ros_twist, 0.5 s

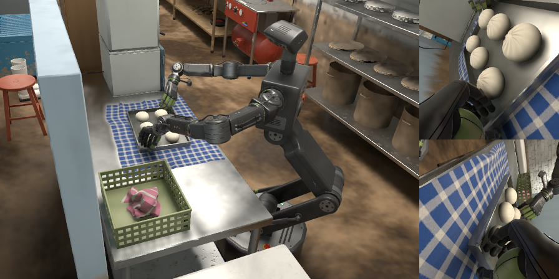R 638 -3 824, 43 39 -81, -67 74 1, 25, tips 15 26 125, 21 66 125, 4 66 125, -13 67 121, -28 69 109. L 523 367 825, 28 22 -93, -66 75 -2, 25, tips 15 -27 124, 21 -67 126, 4 -67 125, -13 -67 122, -28 -69 109. Camera -194 1588 1804, 28 -79 -55, -93 -37 7

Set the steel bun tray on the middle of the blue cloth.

right_twist: {linear: {x: -0.002, y: -0.001, z: 0.035}, angular: {x: 0.00, y: 0.00, z: 0.00}}
right_gripper: {position: 0.025}
right_thumb: {thumb_x: 0.000, thumb_y: 0.000, thumb_z: 0.000}
right_index: {index_x: 0.000, index_y: 0.000, index_z: 0.000}
right_middle: {middle_x: 0.000, middle_y: 0.000, middle_z: 0.000}
right_ring: {ring_x: 0.000, ring_y: 0.000, ring_z: 0.000}
right_little: {little_x: 0.000, little_y: 0.000, little_z: 0.000}
left_twist: {linear: {x: 0.001, y: 0.001, z: 0.036}, angular: {x: 0.00, y: 0.00, z: 0.00}}
left_gripper: {position: 0.026}
left_thumb: {thumb_x: 0.000, thumb_y: 0.000, thumb_z: 0.000}
left_index: {index_x: 0.000, index_y: 0.000, index_z: 0.000}
left_middle: {middle_x: 0.000, middle_y: 0.000, middle_z: 0.000}
left_ring: {ring_x: 0.000, ring_y: 0.000, ring_z: 0.000}
left_little: {little_x: 0.000, little_y: 0.000, little_z: 0.000}
